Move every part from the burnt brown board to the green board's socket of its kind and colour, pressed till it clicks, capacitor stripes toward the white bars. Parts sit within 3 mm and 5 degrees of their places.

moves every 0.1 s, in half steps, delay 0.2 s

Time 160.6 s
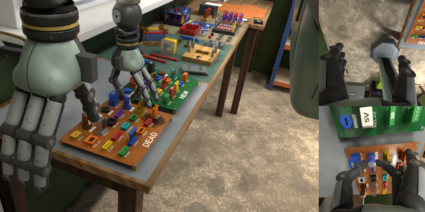C530 R481604447503600498592497462016t500482645i523581644m500515646r477580645e532500488 L469564335501600500535500594126t500576645i523426647m500426647r477426647e486473266

R506476503t500519492i500496501m500473486r500499500
R501474518t500515494i500498501m500477489
R498474535r500499500
R495480561499500496500i500501500r500498500
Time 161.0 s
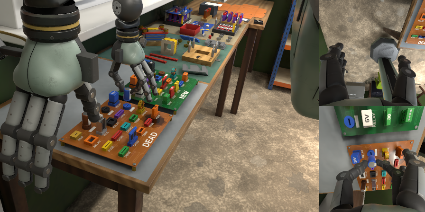C530 R481599446502600499592498462015t500483644i523577645m500516646r477579645e533497489 L469563335501600500535500594126t500576645i523426647m500426647r477426647e486473266

R496488582
R496502585497500497500e515498513
R498512578497500497500
R498522558
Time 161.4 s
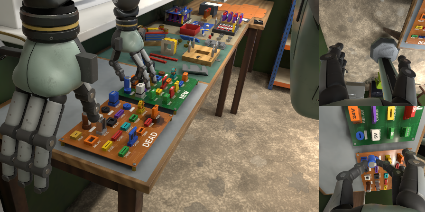C530 R480595459504600498592495462016t500482644i523577645m500516646r477577645e537495492 L469564335501600500535500594126t500576645i523426647m500426647r477426647e486473266

R500530537
R500526517
R501518504
R501508499
